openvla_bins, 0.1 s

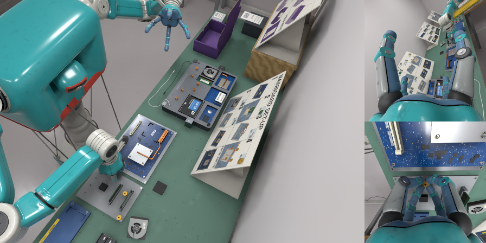R -244 181 869, -8 54 84, 29 82 -50, 9, tips 0 -12 122, 12 0 123, 0 11 123, -10 0 123. L -51 -312 856, -7 87 -49, -99 -12 -7, 126, tips 0 73 123, 73 0 123, 0 -73 123, -73 0 123. Base. Camera 866, 8 -54 -84

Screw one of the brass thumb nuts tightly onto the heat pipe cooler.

129 126 125 128 128 128 0 128 128 128 128 128 128 128 128 128 128 128 128 128 128 128 128 128 128 255 128 128 128 128 128 128 128 128 128 128 128 128 128 128 128
